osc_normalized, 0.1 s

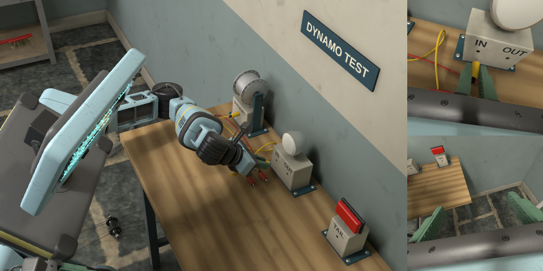R 352 -327 368, 79 24 -56, 37 -92 12, 110. L 627 316 63, 68 40 -61, 51 -86 0, 13. Base. Camera 551 -675 1067, -7 73 -67, 99 10 0

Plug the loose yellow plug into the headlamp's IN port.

[0.000, 0.000, 0.000, 0.000, 0.000, 0.000, -1.00, 0.022, 0.012, 0.000, 0.000, 0.000, 0.000, 1.00, 0.000, 0.000, 0.000]
